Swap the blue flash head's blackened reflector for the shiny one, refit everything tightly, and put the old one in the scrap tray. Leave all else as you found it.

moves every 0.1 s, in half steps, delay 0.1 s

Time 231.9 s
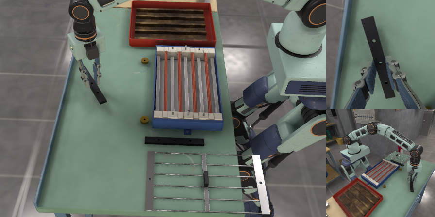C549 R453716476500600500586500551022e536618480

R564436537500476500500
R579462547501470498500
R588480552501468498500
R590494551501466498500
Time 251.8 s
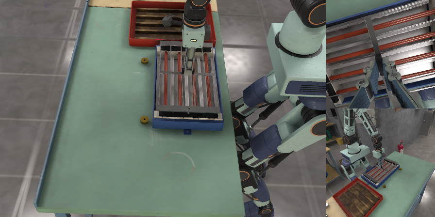C549 R530713482500600500502500600011e581573487

R500508500
R500508500
R500508500
R500506500
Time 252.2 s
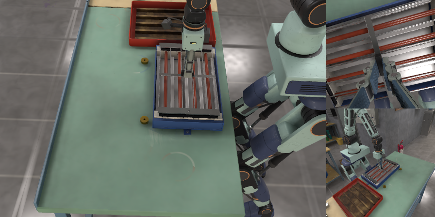C549 R530716482500600500502500600011e580573487

R500504500
hold
hold
R500498500500500500500
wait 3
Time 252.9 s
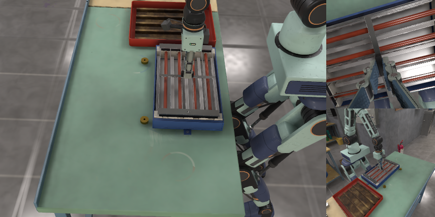C549 R530716482501600500502500600011e579574486

R500500500500500500516
hold
hold
hold
hold
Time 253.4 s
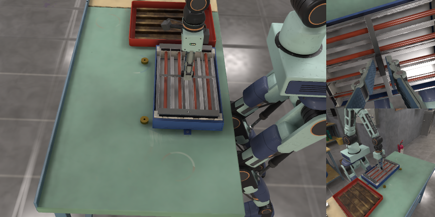C549 R530716482501600500502500600027e579574486

hold
R500494500
R500476500499500502500
R493462507
R477464521
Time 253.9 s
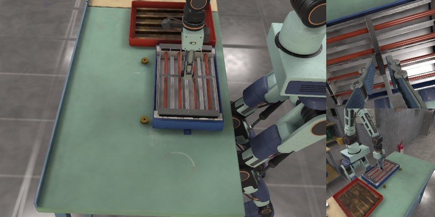C549 R530713482500600500502500600027e583572487

R452474539500500500511
R436486554
R425492564
R422498565
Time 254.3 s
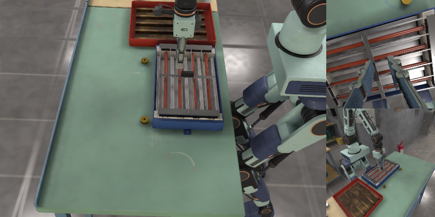C549 R519708491500600500502500600038e578574491

R421502566
R425510564
R426522562
R437544553
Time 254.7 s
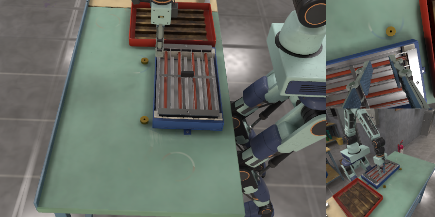C549 R503709506500600500502500600038e565582497

R451556540
R475552522
R491536506
R498516499
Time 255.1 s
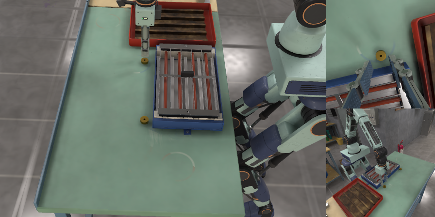C549 R494719513501600500502500600038e556590500

hold
hold
R500500500
R500508500
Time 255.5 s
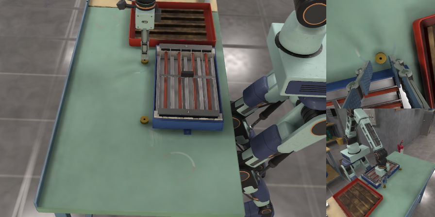C549 R494720513500600500502500600038e556590500

R500528500
R500542500
R500542500
R500528500
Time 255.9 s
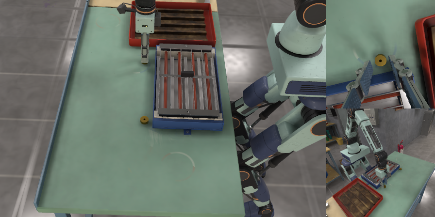C549 R494727513500600500502500600038e552593501

R500514500
hold
hold
R500500500500500500476
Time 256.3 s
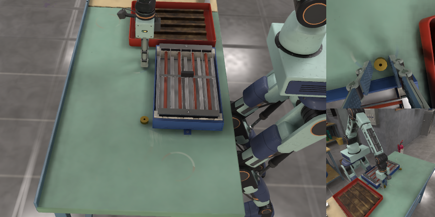C549 R494730513500600500502500600038e551594501

hold
hold
hold
hold
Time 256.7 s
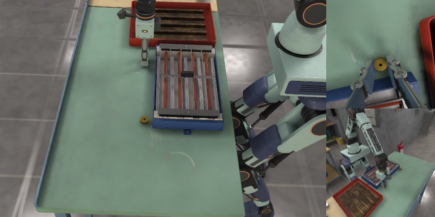C549 R494730513500600500502500600026e551594501

hold
hold
hold
R500478500
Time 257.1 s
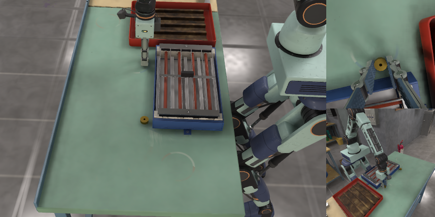C549 R494730513500600500502500600025e551594501

R503452499500496500500
R511424502500472500500
R523412505500442500500
R534426509501414498500
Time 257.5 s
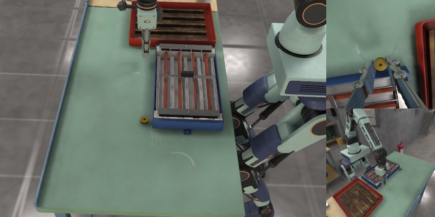C549 R496715514499600500480500598025e560586502

R540450511501394498500
R541470509501386498500
R544478509500384500500
R544488509498386499500
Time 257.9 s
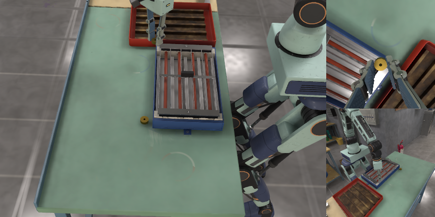C549 R506707515499600500415499552025e571579508

R543494510498384499500
R543498510500382500500
R543498510502384501500
R543500510500384500500
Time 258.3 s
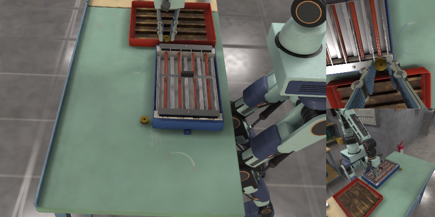C549 R515706518500600500405500468025e579576513

R543502510500386500500
R543504510500386500500
R544506509500386500500
R535510508500406500500
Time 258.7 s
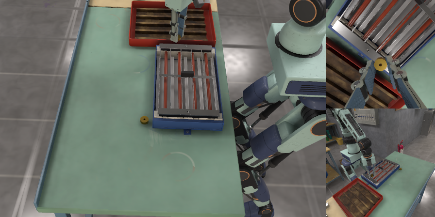C549 R525707520500600500462500408025e586575518

R526510504500428500500e518504532
R524512503499438497500e522516563
R522514507500446500500e525530589
R516520505499458502500e518536584
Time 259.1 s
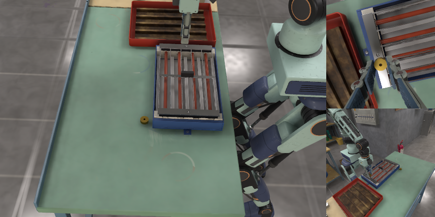C549 R530710521501600500510500400025e591578530

R508520503499472502500e508530559
R503514499500486500500e502518527
Re499504506
hold
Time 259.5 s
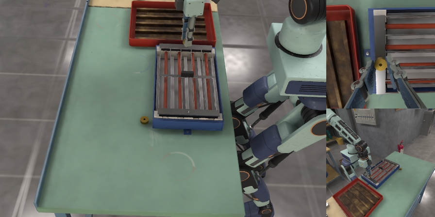C549 R531713521500600500523500403025e592582538

hold
hold
R500502500e502506508
R500504500e500510514
R500508500e499512516
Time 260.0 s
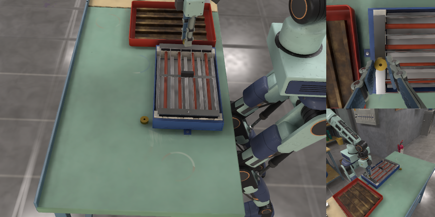C549 R531713521500600500523500403025e592583539

R500508500e497512517
R502508501e499512516
R500508500e499510513
hold
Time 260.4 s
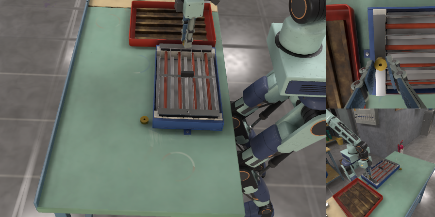C549 R531714521500600500523500403025e592585543

hold
R500508500498550499500
R502508501498600499500
R503508499500620500500
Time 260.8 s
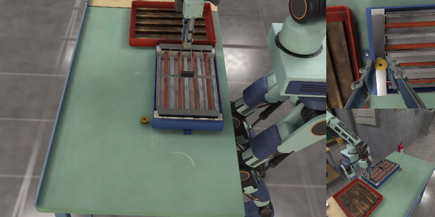C549 R531714521500600500499500400025e591583539

R503508499500622500500
R502508501498622499500
R497504501498622499500
R498502499501618498500
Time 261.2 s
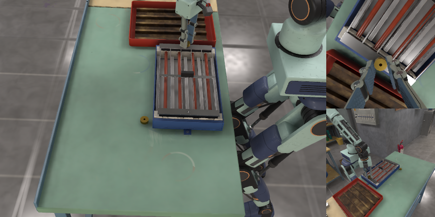C549 R531715521500600499421500439025e588578529

R498502499501622498500
R498502499501622498500
R500502500501622498500
R500502500498618499500
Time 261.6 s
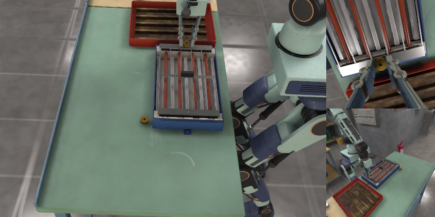C549 R531715521500600500403500523025e585576520

R500502500498622499500
R500502500499622497500
R500502500499620497500
R500502500498618499500e490498482
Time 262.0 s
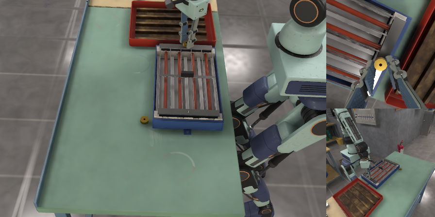C549 R531715521500600501458499591025e583574513

R500502500498618499500
R500502500498622499500
R500502500497622501500
R500500500497622501500
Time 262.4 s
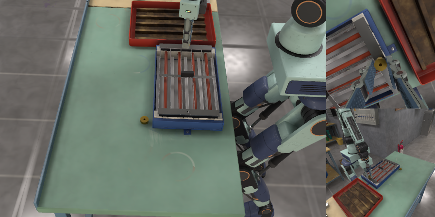C549 R531715521500600501545499589025e581574508

R500500500497618501500
R500500500500620500500
R500500500500618500500
R500500500500620500500
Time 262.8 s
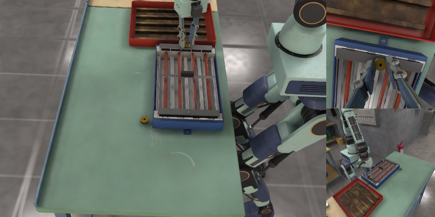C549 R531715521500600500598500520025e579574502

R500500500500618500500
R500500500500618500500
R500500500500608500500e494502482
R500500500500570500500
